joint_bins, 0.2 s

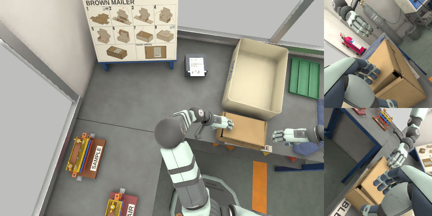R joints 106 46 81 106 53 -33 -106, 426 -96 973, -11 3 -99, -3 100 3, 40, tips 13 13 104, 18 65 105, 3 66 105, -11 66 102. L joints 129 35 3 110 -33 -27 -88, 442 150 907, 1 -32 -95, -20 93 -31, 56, tips 13 -7 104, 18 -77 104, 3 -75 105, -11 -72 102. Torso joints 709. Base. Camera 162 370 1827, 32 9 -94, 25 -97 0

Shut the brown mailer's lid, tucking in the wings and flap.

128 128 128 128 128 128 128 128 128 128 128 128 128 128 128 128 128 128 128 128 122 125 128 123 126 123 121 174 128 128 128 128 131 129 128 128 128 128 128 128 128 128 128 128
